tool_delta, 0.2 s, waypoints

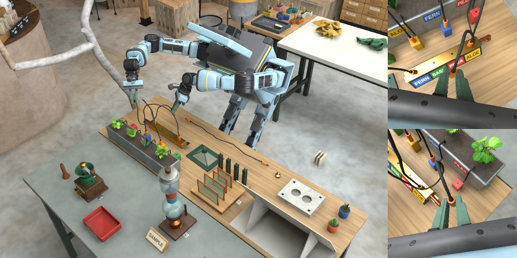R -399 1285 1715, 2 85 -53, -97 -10 -20, 14. L -174 1295 1637, -50 85 -18, -13 13 98, 14. Base. Camera 1445, -3 66 75, 100 5 0

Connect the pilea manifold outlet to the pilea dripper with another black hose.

R494503529499516509486 L501514529500515488486 B500500500
